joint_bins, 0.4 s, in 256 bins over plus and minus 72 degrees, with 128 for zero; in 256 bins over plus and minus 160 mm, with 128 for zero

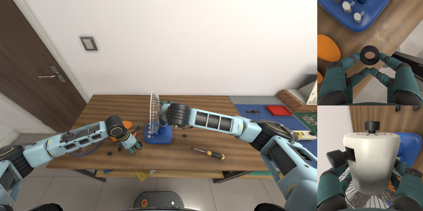R joints 61 33 -76 121 -151 85 79, 498 -34 236, 65 14 -75, -76 1 -66, 81, tips 19 -46 131, 19 51 131, -19 51 131, -19 -47 132. L joints 44 53 -72 118 66 -74 101, 366 132 85, -3 -24 -97, -76 -62 18, 34, tips 19 24 131, 19 -26 131, -19 -7 126, -19 6 126. Torso joints 781. Base. Head 0 47. Camera 134 2 681, 68 0 -73, 0 -100 0

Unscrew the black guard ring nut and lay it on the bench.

128 128 128 128 128 128 128 151 128 128 128 128 128 128 128 128 128 128 128 128 131 115 108 121 108 117 106 45 128 130 128 127 125 130 128 125 129 128 131 129 128 128 128 128 128 128
